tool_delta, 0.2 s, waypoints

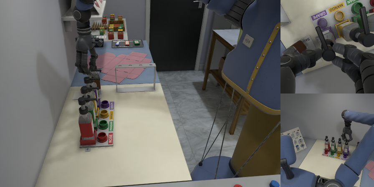R -248 477 933, -1 100 -2, -35 -2 -94, 18, tips 0 -21 175, 15 20 177, -15 21 177. Base. Camera 710, 0 55 83, 100 0 0

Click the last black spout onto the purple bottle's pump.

R500500500500500500486t500503499i500497500m500498500 B500500500
